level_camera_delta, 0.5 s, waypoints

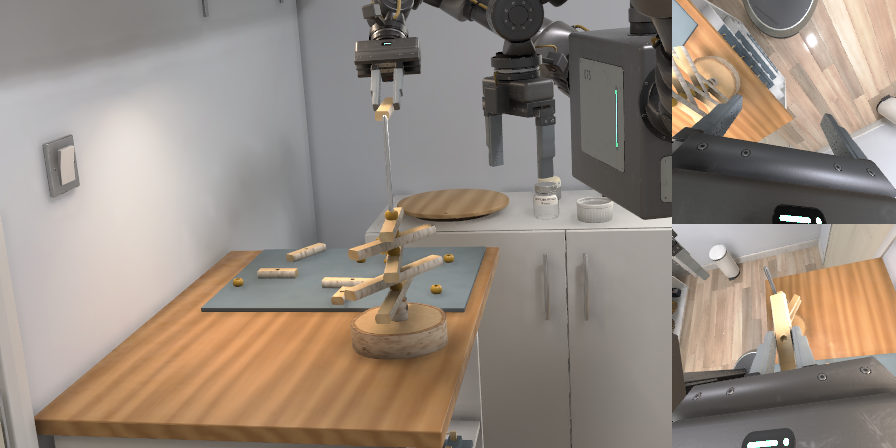R 67 227 1739, -11 71 -70, -99 0 16, 24. L 238 289 1434, 0 100 0, 42 0 -91, 110. Base. Camera 611, -2 24 97, 100 8 0

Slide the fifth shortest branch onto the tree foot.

R474472407499498500477 L500500500500500500500 B500500500
